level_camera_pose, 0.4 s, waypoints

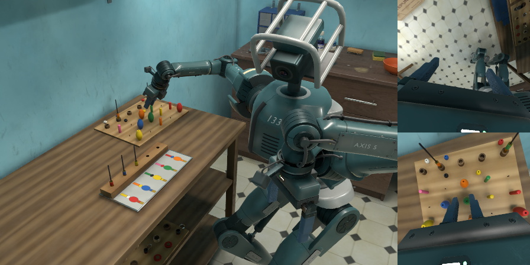R -231 721 1397, -42 87 26, 52 0 85, 26. L 175 540 536, 0 100 0, -33 0 94, 110. Base. Camera 822, -1 53 85, 100 2 0
R442680599458587526552500585026 L544635384500600500467500594110 B500500500

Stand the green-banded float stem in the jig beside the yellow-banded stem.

R439684637461587530562500579026
